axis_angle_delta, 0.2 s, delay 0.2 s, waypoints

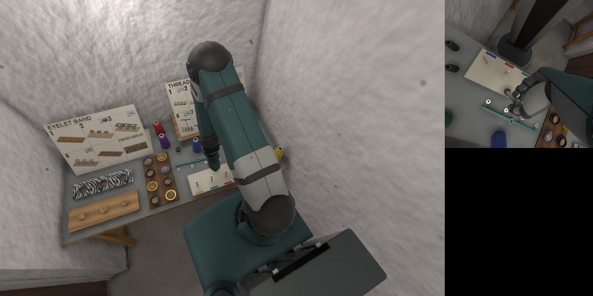R 432 -27 151, 56 -21 -80, -75 28 -60, 14, tips 15 29 124, 21 60 126, 4 55 125. Base. Camera 1 143 1021, 46 -23 -86, -44 -90 0

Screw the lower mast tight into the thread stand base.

position: 0.1 0.2 0.0; rotation: -0.01 0.00 -1.00 48.9; gripper: 0.0; thumb: 0.1 1.5 -0.4; index: -0.1 -1.3 -0.5; middle: 0.0 -0.5 -0.3
base: 0.0 0.0 0.0
